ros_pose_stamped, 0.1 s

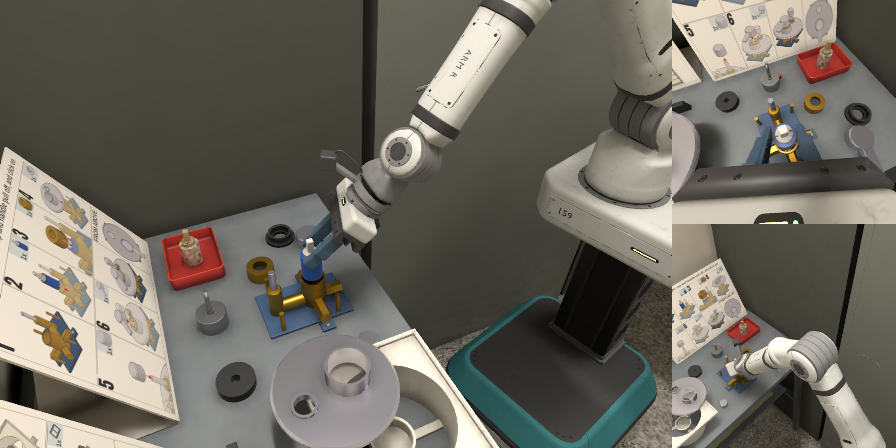R 675 -195 119, 57 -36 -74, -53 -85 1, 33. Base. Camera 975 290 633, -46 -63 -63, -80 60 -3
pose: {position: {x: 0.6751, y: -0.1947, z: 0.1193}, orientation: {x: 0.897, y: -0.255, z: 0.345, w: 0.102}}
gripper: {position: 0.0334}
base: {forward: 0.0000, left: 0.0000, turn_left: 0.000}

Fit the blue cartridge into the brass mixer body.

pose: {position: {x: 0.6749, y: -0.1961, z: 0.1169}, orientation: {x: 0.897, y: -0.255, z: 0.345, w: 0.103}}
gripper: {position: 0.0000}
base: {forward: -0.0001, left: 0.0000, turn_left: 0.000}
